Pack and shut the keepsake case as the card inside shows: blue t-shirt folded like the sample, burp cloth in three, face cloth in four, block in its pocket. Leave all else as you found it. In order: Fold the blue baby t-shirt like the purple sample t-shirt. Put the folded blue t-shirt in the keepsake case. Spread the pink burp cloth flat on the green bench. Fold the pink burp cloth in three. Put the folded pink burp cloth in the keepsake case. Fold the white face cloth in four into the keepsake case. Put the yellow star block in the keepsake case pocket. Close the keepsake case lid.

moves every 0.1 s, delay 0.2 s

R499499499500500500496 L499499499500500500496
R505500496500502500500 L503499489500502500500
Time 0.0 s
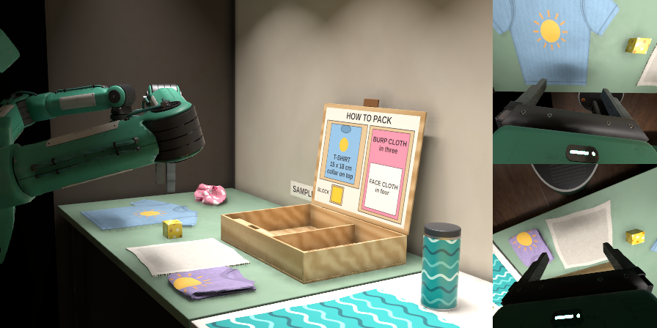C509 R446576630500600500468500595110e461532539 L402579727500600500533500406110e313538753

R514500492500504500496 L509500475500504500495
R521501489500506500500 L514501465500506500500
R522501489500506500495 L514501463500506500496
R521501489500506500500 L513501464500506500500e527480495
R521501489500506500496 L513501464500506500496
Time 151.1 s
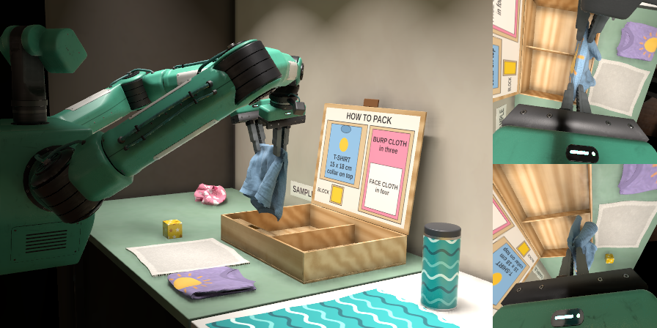C509 R517556640497596527413511451007e495504536 L507557662523596483413512451007e413520716

R514503524502500497500 L514503525501501498500
R515506524 L516505525501500498500
R517508525501500498500 L518508525502500498500e506508497
R519511526502501497500 L519511525502500498500e509508495
R520512524502501497500 L519513523501500498500e510511495
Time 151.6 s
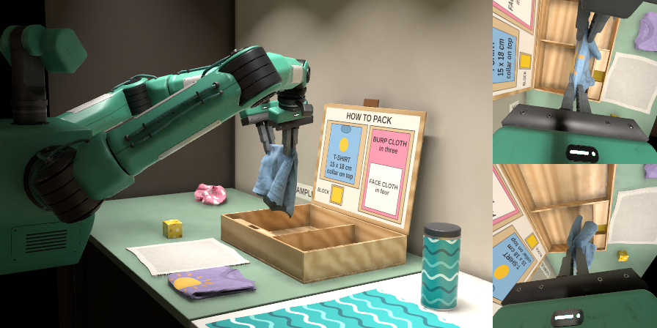C509 R525558655500596529414515452007e496507550 L515559677525595484414515452007e414524717

R520513522502500498500 L520514522501500497500e512512494
R519514519501500498500 L520513519502500497500
R518513516501500497500 L519513516
R518512513 L517512512501500498500
R517512510 L516512510
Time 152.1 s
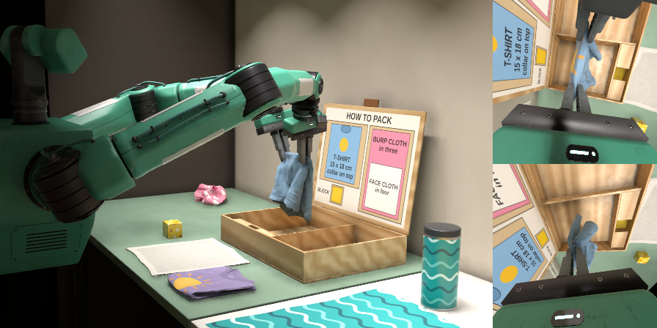C509 R537566668503595531414519452007e497515565 L526567690529595486414519452007e419529715

R515513509501500499500 L516512509
R515513509 L516513509501500499500
R515513508 L515513508
R513513508501501499500 L513513508
R511513507 L511514507
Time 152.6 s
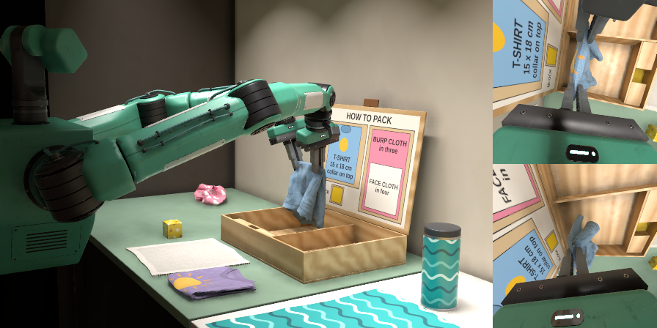C509 R546573675505594532415521452007e497523575 L536574696531594487414521453007e426535709

R510512505 L510512506501500499500
R506507503500500499500 L505507503
hold
L498498499
hold
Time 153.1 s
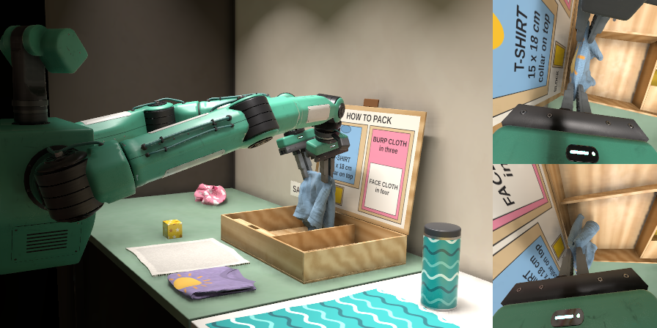C509 R553580678506594533415522453007e497530583 L542581699531594488415522453007e432540703

hold
hold
R499499498 L499499499
L499499498
R499499498 L499499498
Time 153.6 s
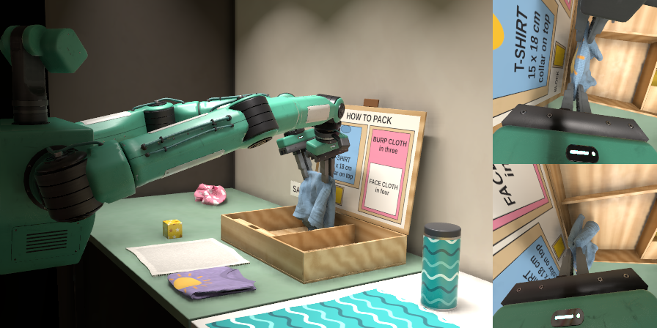C509 R553580678506594533415522453007e497530583 L542581699531594488415522453007e432540703

hold
R499499499
hold
hold
hold
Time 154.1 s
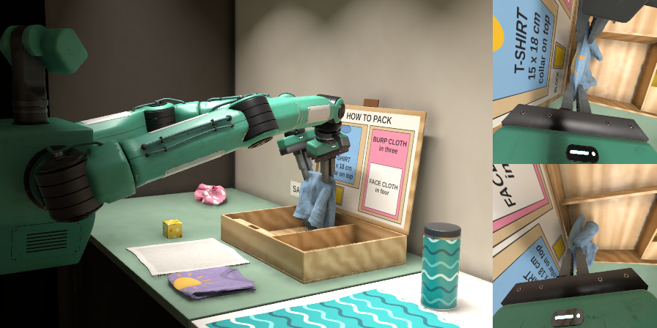C509 R553580678506594533415522453007e497530582 L543581699531594488415522453007e432540702

hold
hold
hold
hold
hold
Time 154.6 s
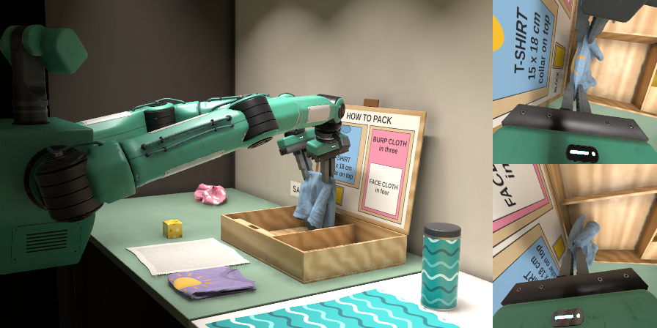C509 R553580678506594533415522453007e497530582 L543581699531594488415522453007e432540702

hold
hold
hold
hold
R493505495501500499500 L493505496500500499500
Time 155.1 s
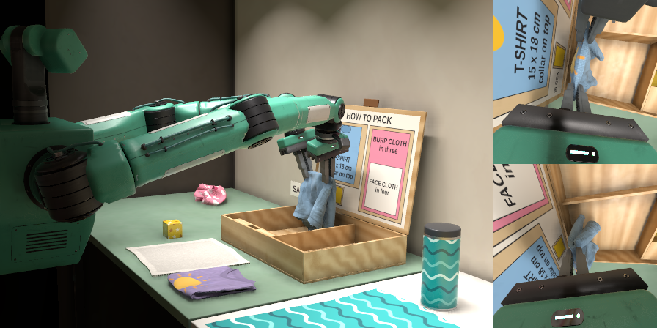C509 R553580678506594533415522453007e497530582 L543581699531594488415522453007e432540702

R488511492 L487511493e490502516
R486513491501500499500 L484513492501500499500
R485513491 L484512491501500498500
R485514490501500499500 L484514491
R485514491501500498500e503495487 L485514491500500499500
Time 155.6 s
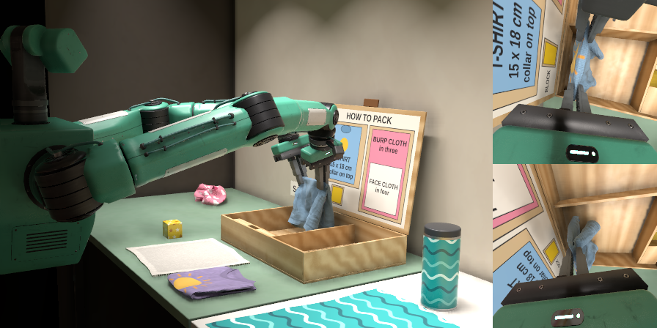C509 R549585675508594534415524453007e499528576 L538586697533594489415524453007e427540709

R485514491 L485514491500500498500
R484514491501500499500 L484514491501501498500
R485514490501500499500 L484514491
R485514490501500498500 L484515491501500499500e491503509
R484515490 L483515491e490502509
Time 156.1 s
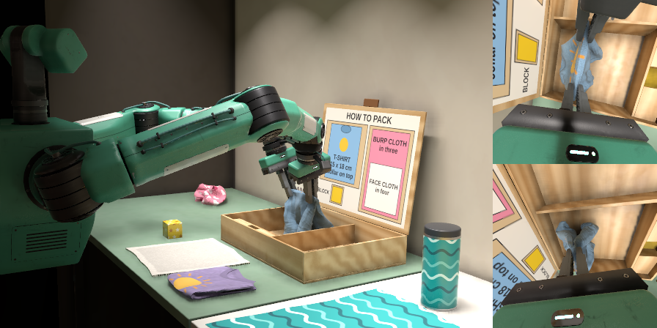C509 R541594671510593535416527453007e501525566 L530594692536593490416527453007e420543719

R484514491500500499500 L484513491501500499500
R490508495 L491508495
R497502498
L499500499
L499499499
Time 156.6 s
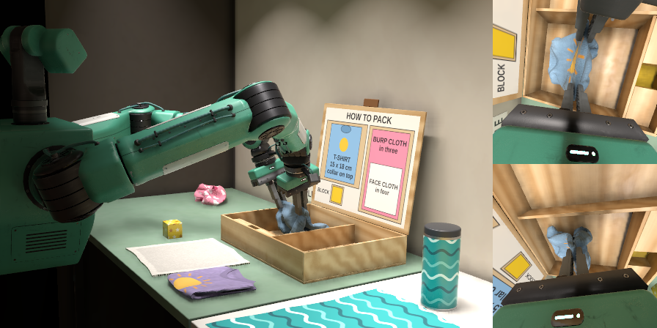C509 R534600667512593536416529453007e502523561 L523601689537592491416529453007e415543723

hold
hold
R493500496501500499500 L493500496500500499500
R488502492 L487502493
R486502491 L485502492
R486503492500500499500 L486503492501500499500
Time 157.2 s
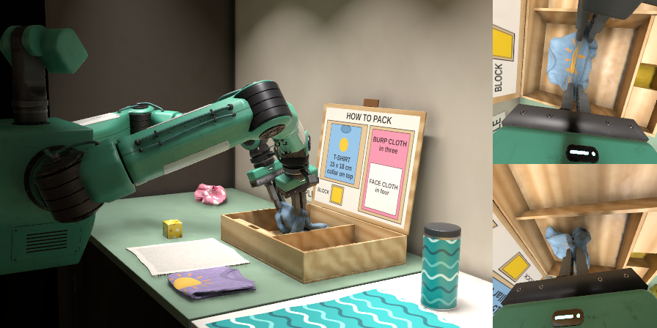C509 R533601666513592536417530453007e502523561 L522602687538592491417529453007e414543724

R488505493 L488505494
R489506493 L488506494
R490507494501500500500 L489507494e496501503
R491507494 L490507494e498502502
R491509494 L492508495e498503502
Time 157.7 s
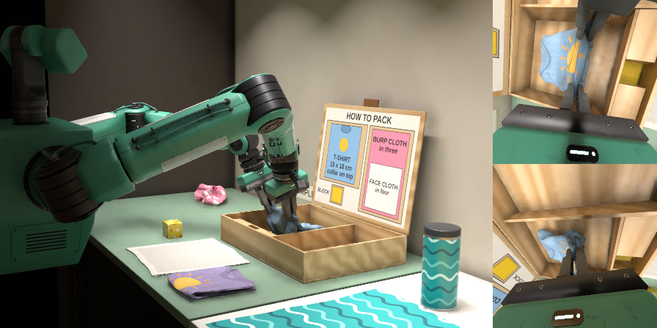C509 R526604662513592537417531454007e501520557 L515605684539592492417531453007e410544727

R491510495 L492511495
R492511496 L492512496
R494511496 L493511496
R496507497 L496506498
R498502499
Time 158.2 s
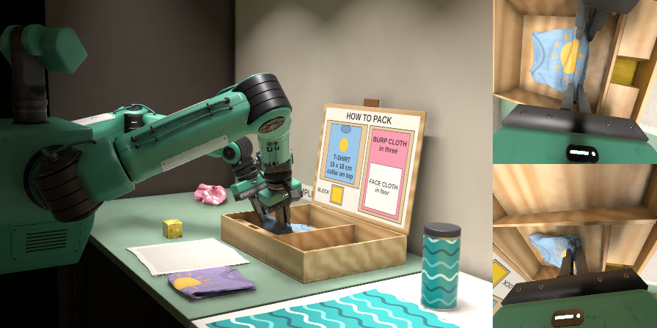C509 R522610660513592537417531454007e502519556 L511611682538592492417531453007e408545729

L499499499
hold
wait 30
R497503498 L497503498
R495508496 L495508497
R495510496 L494510497
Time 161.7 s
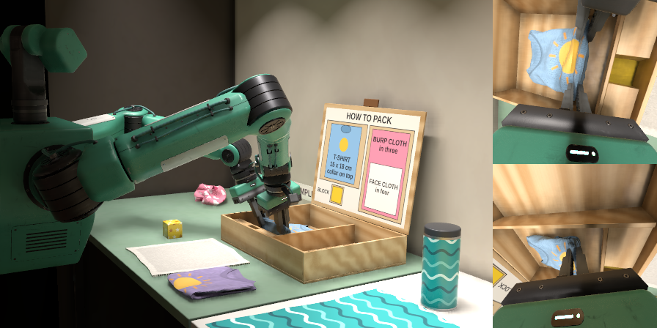C509 R521611660513592537417531454007e502520556 L510612681538592492417530453007e408546729

R495509497 L494509497
R496505497
L498501500
hold
hold
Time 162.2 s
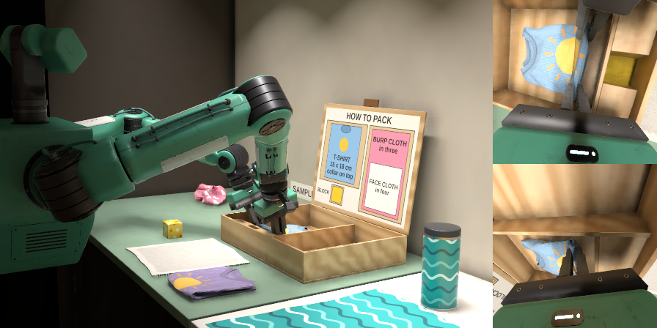C509 R519616658513592537417531454007e502521557 L508616680539592492417531453007e407547730

hold
hold
L499499499
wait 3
R499499500500500499503 L499499500500500499503
hold
R499499499500500500512 L499499500500500500508
R500499499
hold
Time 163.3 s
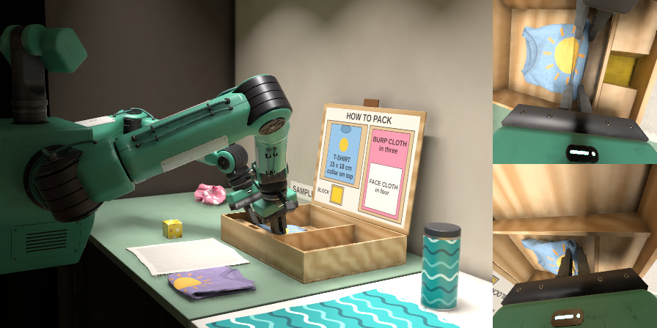C509 R519615658514592537417531454010e502520557 L508616680539592492417531453011e407548730

R498496499 L498496499
R497493499 L497493499
R496488498 L496488498e500493499
R496484497500500500503 L496484497500500500503
R496481496 L496481497
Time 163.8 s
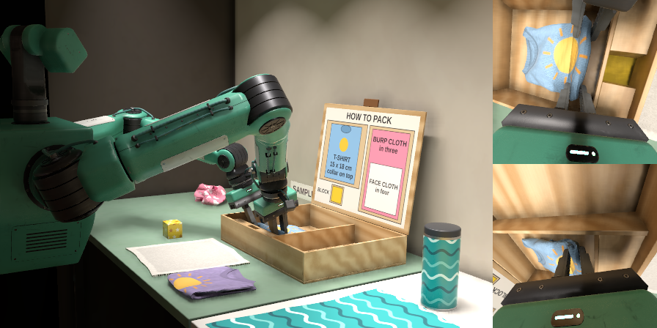C509 R519614658514592537417531454019e502520556 L508615680539592492417531453019e407547730

R496480496500500500503 L495480498
R497478496498501501500 L495478499500500502503
R498475496496501503500 L495475500499500504505
R499472494495500504500 L495471502499500506500e503486495
R501469492495500504505 L494469505499500507503e500484496
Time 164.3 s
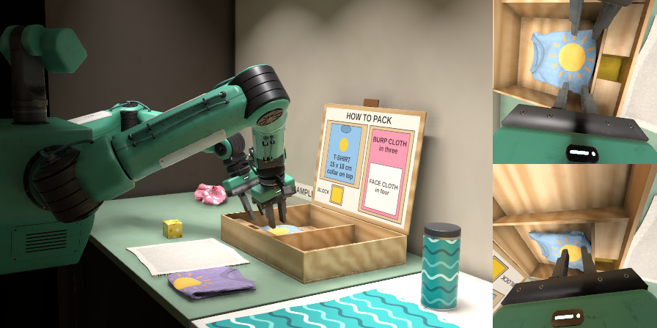C509 R517606657513592537417531454025e500515552 L506607680538592492417530453025e405542731

R502464490495501504500 L493464506499500507500
R502462490495501504500 L492462508499499506500
R502473492497500503500 L494473506500499504500
R500489496 L497489502
R500499499
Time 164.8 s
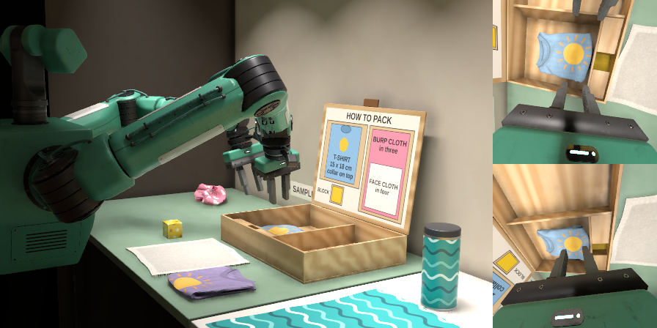C509 R518587652506596527414519452030e498510549 L502587682527596490414519452030e404533729

hold
hold
hold
R505508508501500502507 L510508500498500501507
R510518516502500504514 L520518500495501501514
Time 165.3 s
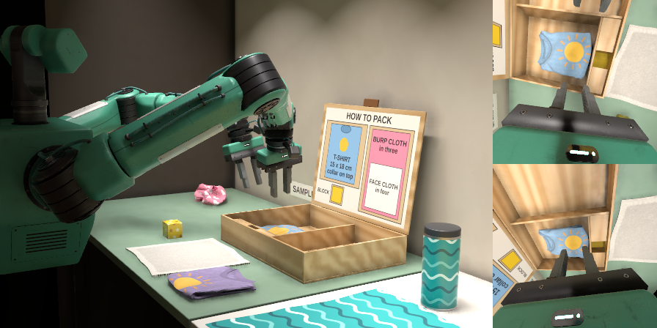C509 R518584652505596526414518452030e498510548 L502585683525596490414518452030e404532729

R513524519502500505500 L524523500494501501500
R511522517502499505507 L521521500494500500507e516516492
R508519514503499505500 L517519499494500500500
R506518511503500505507 L514519499495501500507
R505519509502500505500 L510520499495501500500
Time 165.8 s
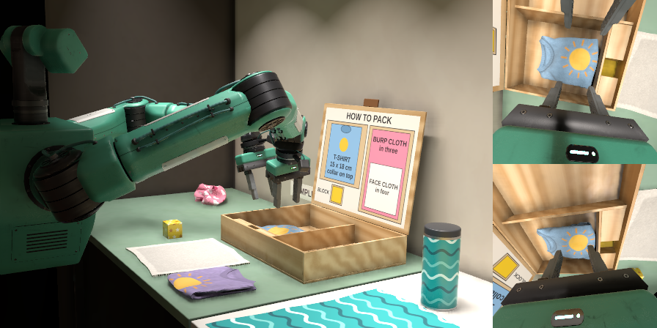C509 R524593659498596529413512452051e502519555 L511594683523595482413512451051e411539726

R504520507502499505500 L508519499495500500500
R502521504501500503500 L504520500496500501500
R500521502500500502500 L502521500498500502500
R499522501499500502500 L501522499499500502500
R500522501499500502500 L501522499e507512495
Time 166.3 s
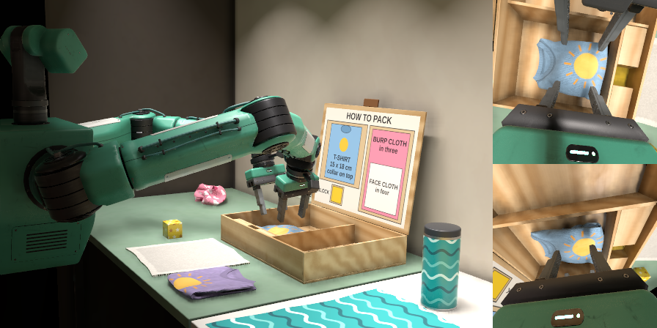C509 R527605664489594532413506451058e505531560 L517605683522594473413506451058e415549724

R500521501499500502500 L500521499499500502500e508511494
R499518501 L500518499499500502500e508512494
R499514500499500502500 L500514499499500502500e507510494
R499508499499500502503 L499509499499500501503
R499505499 L499505500
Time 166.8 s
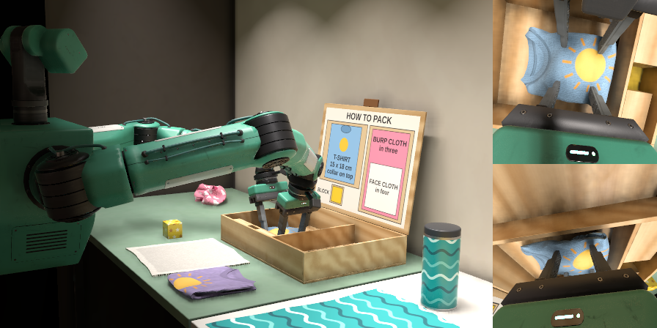C509 R527617665485594531413502451058e506538563 L518617683518594471413502452058e418555722

R500501499500500500504 L499502501500500500504
R501501498 L498502501
R501501497 L498502501
L498502501
hold
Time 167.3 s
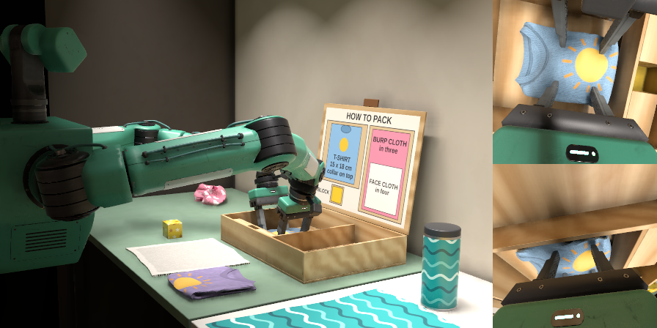C509 R527619665483594530413500451063e506540564 L518619683517594470413500451064e418557722

hold
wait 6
R500494499 L499495501
R500487499 L499489501
R499481499 L499483500
R499478499 L498478499
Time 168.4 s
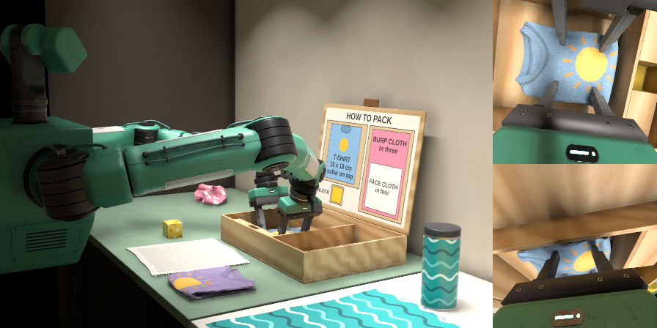C509 R527619664483594530413500451063e506540564 L518619683517594469413500452064e418556722

R499477499 L498476499
R499476499500500499496 L498476500501500500495
R498474497498500497500 L497474501503500500500e502483497
R498471494497500495491 L494471501506499500495
R497468489497501494500e492473495 L489467502507499500500
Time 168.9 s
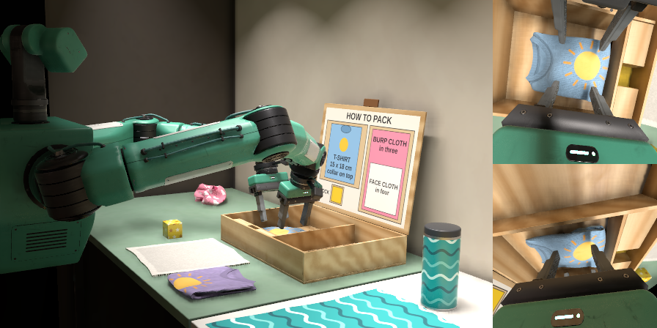C509 R527607664484594530413501451063e505534562 L518608684517594470413501452059e417552722

R496465485497501494495 L485465504507500500496
R495462482496500494500 L482463505507500500500
R495464482496500494500 L481464505507500500500e489476503
R497477488498500496500 L487477503e493484501
hold
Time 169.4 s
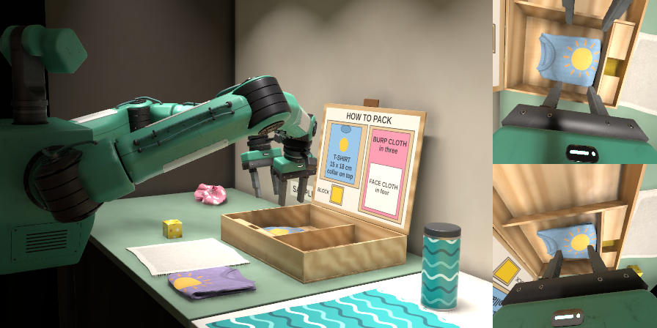C509 R526590658494597524413507452049e501519557 L512590686518597482413507451050e413538724

hold
R500501500 L501500500500500500500
R499498498 L498498499
R501496494499496497500 L493496497501497500500
R504496491498491495500 L489494495501495501500
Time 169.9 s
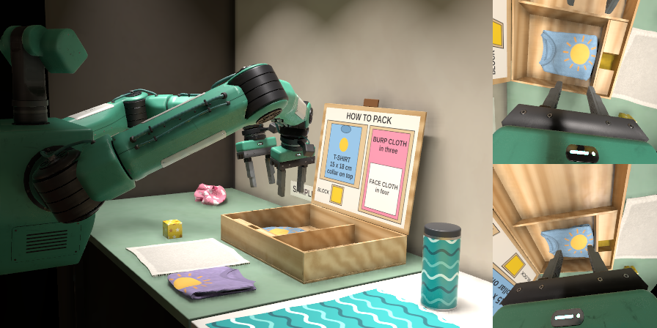C509 R525584655497598522413509451049e499514555 L509585687518597485413508451050e410534724

R507496490498489494500 L488493495500494502500
R507496489498489494500 L488494495500493502500
R507496489497490494500 L488494494500493502500
R507496489497490494500 L488493494501494502500
R507496489498490493500 L488493494501494502500
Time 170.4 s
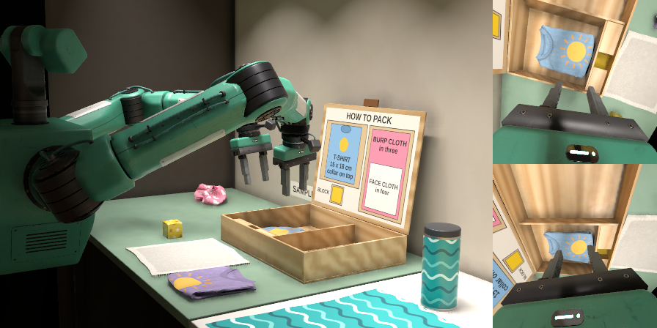C509 R528583651503598519422514439049e499513552 L504582685517598488418507444050e408531726

R506496489498490494500 L487494494500494502500
R506496489498489494500 L487494495500494501500
R507496490498489494500 L488493495500494501500e496492500
R507496490497490494500 L488493494501494502500
R506496489497490494500 L488494494501494502500
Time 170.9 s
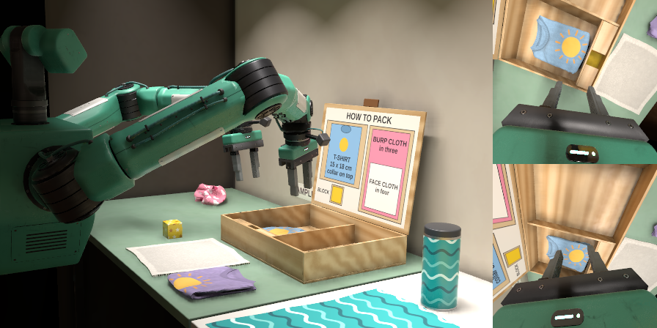C509 R532581645511598516438519424049e499512548 L498579682515598490425505434050e405528727

R506496489498490494500 L488494495500493502500
R507495489498489493500 L487493495500493502500
R507496490498489494500 L487493494500494502500
R506496490498490494500 L488493494501494501500
R506496489497490494500 L488493495501494501500
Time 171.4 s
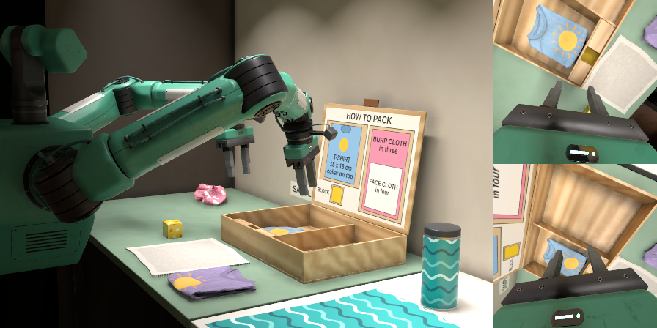C509 R536579640518597514454521414049e499510544 L492577679513599493433503426050e402524727

R506496489497490494500 L487494495500494502500
R507496489498490494500 L488494495500494502500
R507496489498489494500 L488494494500494502500e497492498
R507496489498489494500 L488493494500493502500
R506496489498490493500 L487493495501493502500
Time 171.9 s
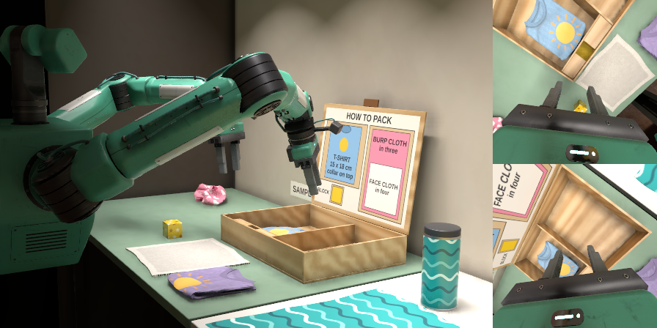C509 R540577634528595514477521405049e498510538 L485573677511599495443502418050e399521727

R506496490497490493500 L487493495501494502500
R506495490497490494500 L488494495500494501500
R507495490498490494500 L488494494500494501500
R507496489498489494500e499500490 L488493494500494502500
R506496489498489494500 L488493494501494502500
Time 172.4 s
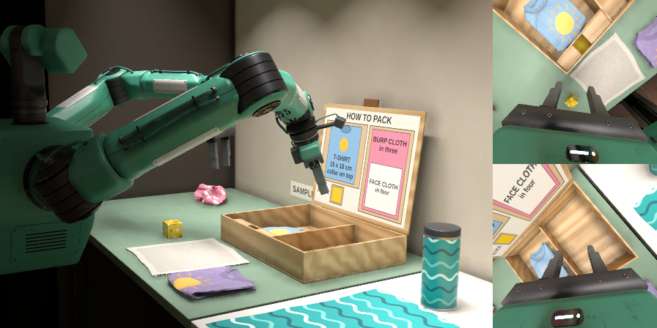C509 R544576628536592516499518402049e498509531 L479570674508600497453501412050e397516727

R506496489498490494500 L487494495501493502500
R507496490497490494500 L487494495500493502500
R507496490497490494500 L488494495500494502500
R506496490498490494500 L488494495500494502500
R506496489498490494500 L487493495501494501500e496492498
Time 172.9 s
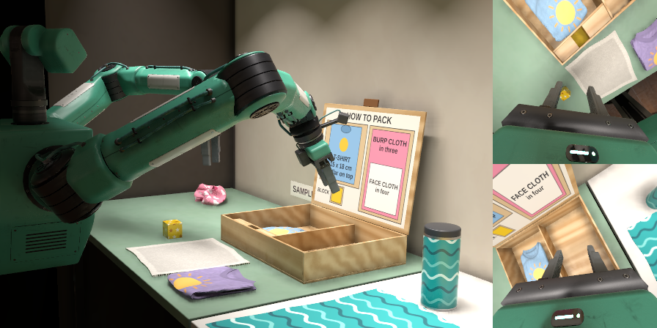C509 R548574623542589520519513403049e497510524 L473567671505600499463501407050e394513726

R506496489498489494500 L487493495501494501500e495492498
R506495490498489494500 L487493495500494502500e497494498
R507496490498490494500e502510487 L488494495500493502500
R506497491498491494500e504516486 L489494495500494502500
R503498494498494496500e504513492 L492497497500496501500
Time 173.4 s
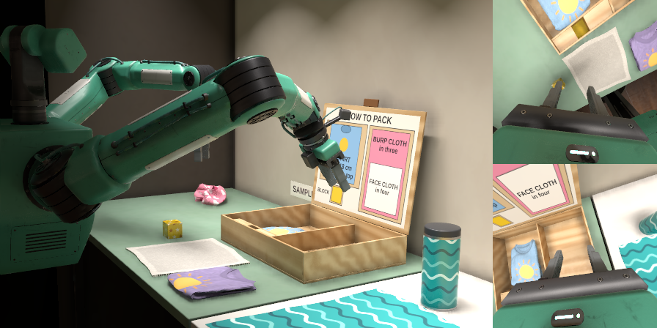C509 R553572617548584526541505409049e496511516 L466564668502600500475500403050e391509726

Re502505499 L497498499
hold
hold
hold
hold
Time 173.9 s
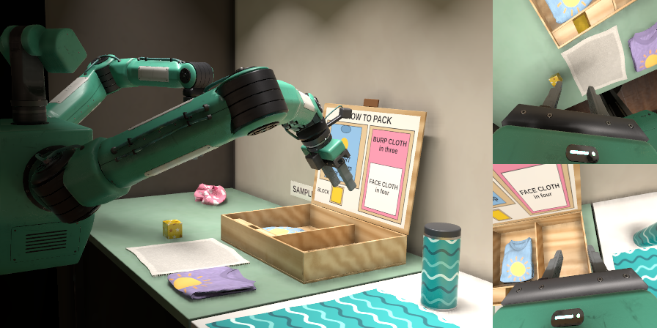C509 R555572614550582528549500413049e497516511 L463562667500600500482500402050e390508725

B500500502
B501502509
B502504519
B503506530
L498500502 B503508540
R498498501500500500500 B504510548
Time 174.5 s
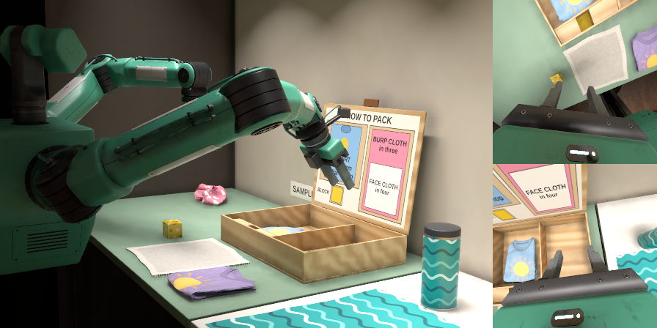C509 R554572620549582530551500414049e499516516 L461562670500600500484500401050e386508727

R498498500 B504512556
B505513563
B506514568
B506515573
B506516577
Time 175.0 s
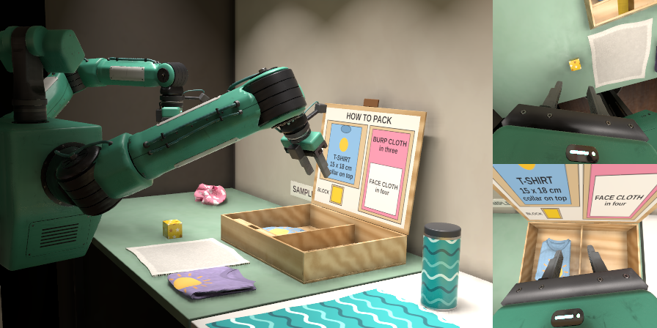C509 R542572662543582539567500426049e509516549 L442562693500600500504500400050e357508734

B506517579
B506517578
B506516578
B505515575
B505515572
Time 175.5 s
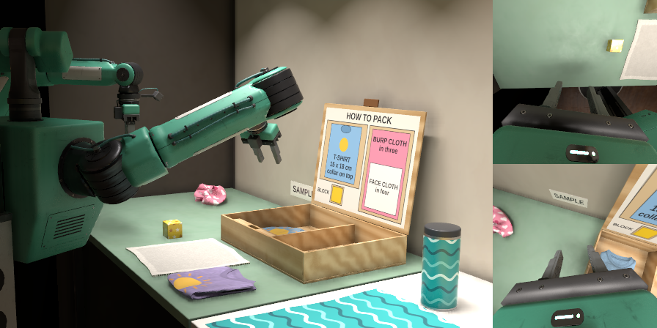C509 R510572720530582549586500448049e511516602 L405562720500600500533500405050e313508735

B505514567
B505512561
B505511553
B504509545
B503507536
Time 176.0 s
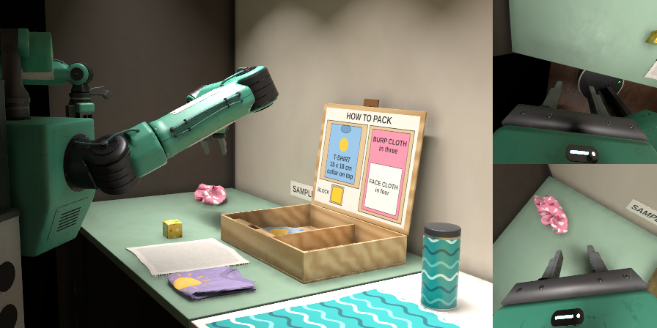C509 R468571761516582555596500473049e500516648 L366562734500600500556500417050e273508724

B502505526
B501504515
hold
hold
hold
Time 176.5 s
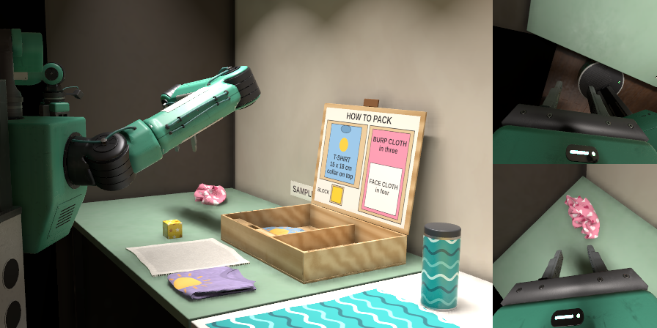C509 R446571776509582557599500484049e490516668 L348562737501600500566500425050e256508716

hold
hold
R499500501
R502505509501501500500
R505511519501501500496
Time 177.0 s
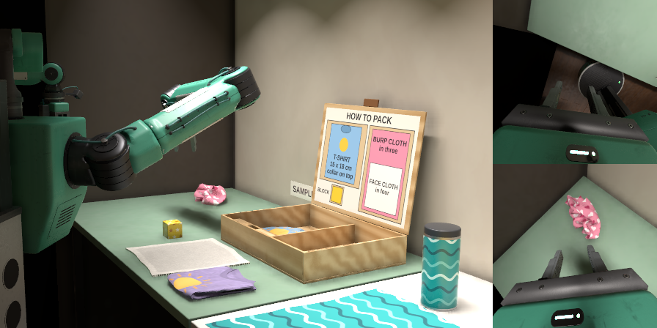C509 R445572777509582557599500485049e490516668 L347562737500600500566500425050e256508716

R506514524501501499500
R506514524502502499500
R506513523502502500500
R506513523502502500496
R506513523e488508518
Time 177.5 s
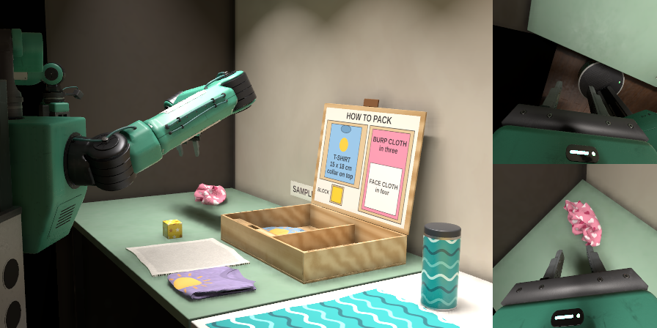C509 R448578787511581558598500482045e487519674 L347562737500600500566500425050e256508716

R506513524502501499500
R506513524502502499500
R505512521502502500500
R503507512
R501501503
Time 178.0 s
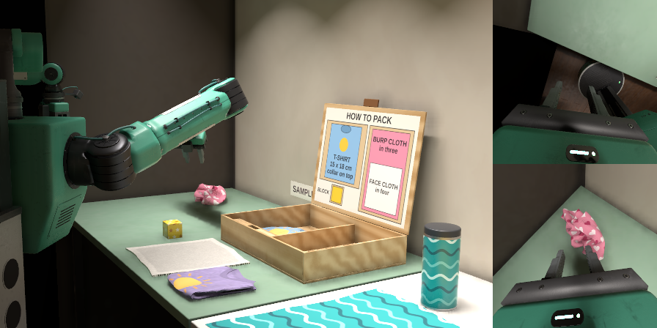C509 R452586800513579559598500479041e482524684 L347562737500600500566500425050e256508716

hold
hold
hold
hold
R499499499
